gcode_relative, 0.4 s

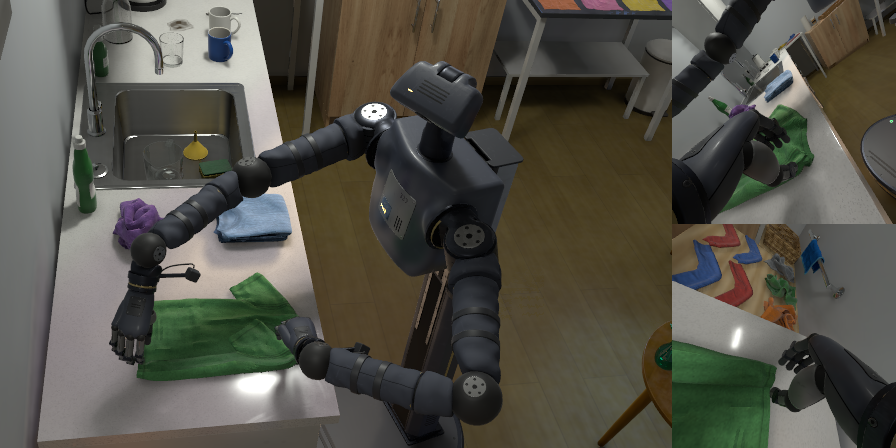R 715 35 68, 0 0 -100, 56 83 0, 37, tips 15 21 124, 21 73 125, 4 73 125, -12 73 122, -28 75 109. L 394 140 68, -4 -30 -95, 15 94 -30, 31, tips 15 -23 124, 21 -69 125, 3 -70 125, -12 -71 122, -28 -72 109. Base. Camera 917 1126 1434, -37 -65 -66, -91 41 11

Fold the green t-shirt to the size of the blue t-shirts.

T1 G91 G1 X-4.3 Y-9.0 Z27.4 A0.0 B0.0 C0.0 S31.7
T1 M100 (thumb) -0.4 5.5 -1.0
T1 M100 (index) 0.0 -2.2 0.0
T1 M100 (middle) 0.0 -1.2 0.0
T1 M100 (ring) 0.0 -1.1 0.0
T1 M100 (little) -0.1 -1.2 0.0
T2 G91 G1 X1.5 Y-9.7 Z27.3 A5.7 B-0.9 C0.1 S31.1
